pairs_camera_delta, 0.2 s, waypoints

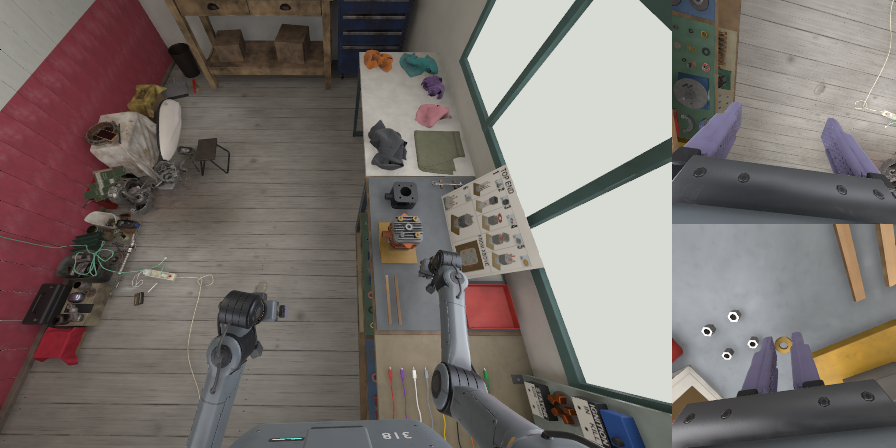R 369 210 932, 0 41 91, -96 -27 11, 20. L -203 266 670, 0 40 92, -100 2 -1, 94. Base. Head -2 66. Camera 1009, 0 -40 -92

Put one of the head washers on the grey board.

R: position x=+3 y=+15 z=+27 rotation rx=+0.4 ry=-0.4 rz=-1.0 grip=-3 | L: position x=+0 y=+0 z=+0 | base forward=+0 left=+0 turn_left=+0.0
